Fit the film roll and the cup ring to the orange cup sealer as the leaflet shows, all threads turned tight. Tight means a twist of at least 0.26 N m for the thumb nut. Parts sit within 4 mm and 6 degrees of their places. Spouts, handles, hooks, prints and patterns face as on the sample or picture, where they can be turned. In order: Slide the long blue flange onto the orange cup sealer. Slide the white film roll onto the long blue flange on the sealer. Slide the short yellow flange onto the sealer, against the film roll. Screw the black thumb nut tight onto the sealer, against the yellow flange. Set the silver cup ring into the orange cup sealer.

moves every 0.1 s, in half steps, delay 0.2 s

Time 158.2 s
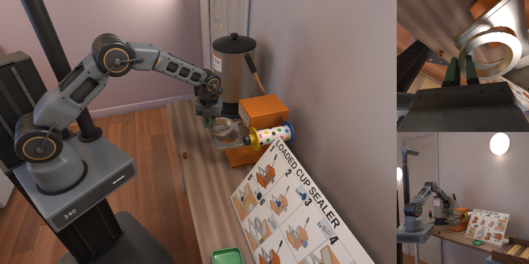C539 R503658450500600500596500472015e438566417

hold
hold
hold
R500506500498500500500
R502514498
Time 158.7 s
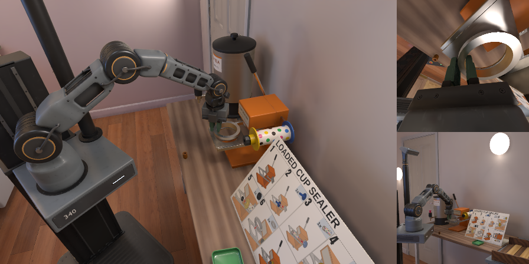C539 R507661449500600500595500470015e441570417

R500516498
R500514498
R500510500
R500508500
hold
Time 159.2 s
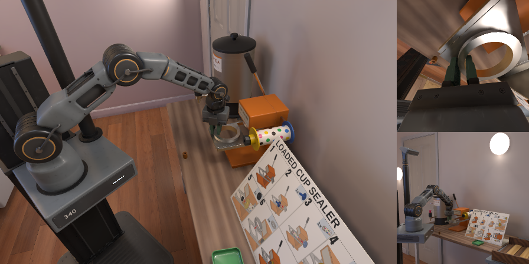C539 R508665449500600499595500470015e442573417

hold
hold
R500500500500500500516
hold
hold
hold
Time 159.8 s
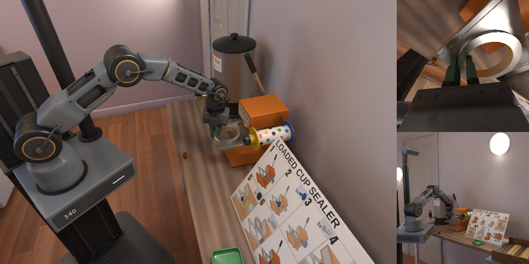C539 R508666449500600500595500470015e442573417

hold
hold
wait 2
R500480500
R498458500500500500540
R490438498500500500540
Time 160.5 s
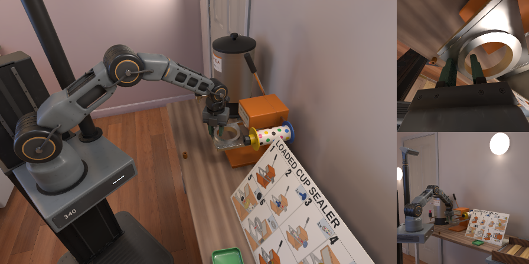C539 R508666449500600500595500470031e442573417

R477430495500500500540
R455430491500500500540
R438440485500500500540
R442456486500500500540
R457470491500500500540
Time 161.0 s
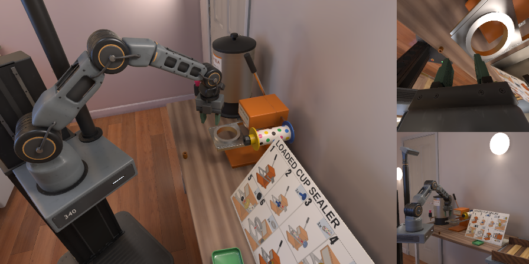C539 R500649448500600500595500469049e435562414

R478486496
hold
hold
hold
hold
